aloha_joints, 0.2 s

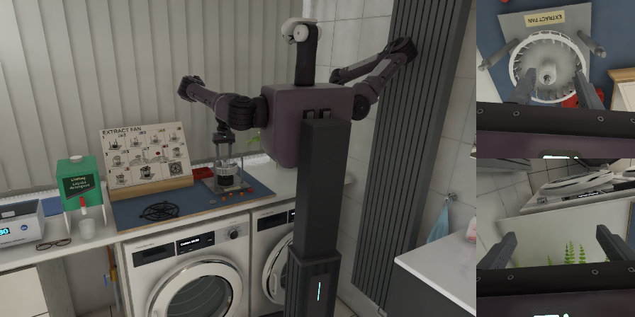R joints -5 132 3 129 -58 29 135, 366 -343 314, -1 0 -100, -9 100 0, 110. L joints 104 30 -119 86 -69 13 144, 544 176 192, 1 1 -100, 2 100 1, 52. Torso joints 902. Base. Camera -956 533 739, 90 -26 -34, -28 -96 0
[1.817, 0.525, -2.073, 1.492, -1.206, 0.226, 2.506, 0.48, -0.091, 2.308, 0.049, 2.246, -1.013, 0.512, 2.354, 1.00, 0.902, 0.000, 0.000, 0.000]

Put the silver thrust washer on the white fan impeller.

[1.875, 0.671, -2.054, 1.687, -1.254, 0.191, 2.538, 0.48, -0.092, 2.309, 0.050, 2.245, -1.012, 0.513, 2.355, 1.00, 0.902, 0.000, 0.000, 0.000]
